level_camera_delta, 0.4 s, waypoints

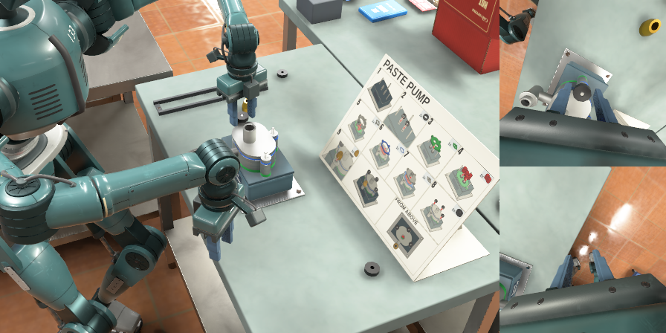R -52 901 767, 0 100 0, -45 0 -89, 37. L -16 913 1174, 0 100 0, 79 0 61, 42. Base. Camera 1044, 0 68 74, 100 0 0

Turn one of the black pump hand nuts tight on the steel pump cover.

R500500500 L500500500499477500500 B500500500
